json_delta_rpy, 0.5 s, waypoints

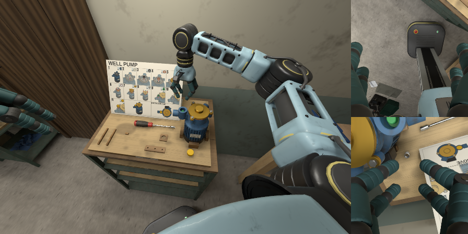R 519 -251 1033, -5 -1 -100, 75 66 -4, 25, tips 19 -20 131, 19 20 131, -19 20 131, -19 -20 131. L 362 196 1205, 0 0 -100, 0 -100 0, 112, tips 19 66 131, 19 -66 131, -19 -66 131, -19 66 131. Base. Head -24 49. Camera 125 -32 1391, 60 -27 -75, -41 -91 0

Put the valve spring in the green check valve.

{"right": {"position": {"x": 10.8, "y": -12.1, "z": -0.7}, "rotation": {"roll": -0.6, "pitch": 1.2, "yaw": -51.7}, "thumb": {"thumb_x": 0.0, "thumb_y": 0.1, "thumb_z": 0.4}, "index": {"index_x": 0.0, "index_y": 0.4, "index_z": 0.1}, "middle": {"middle_x": 0.0, "middle_y": -0.3, "middle_z": 0.0}, "ring": {"ring_x": 0.0, "ring_y": -0.6, "ring_z": 0.2}}, "left": {"position": {"x": -0.2, "y": 0.0, "z": -0.1}}, "base": {"forward": 0.1, "left": 0.0, "turn_left": 0.0}}
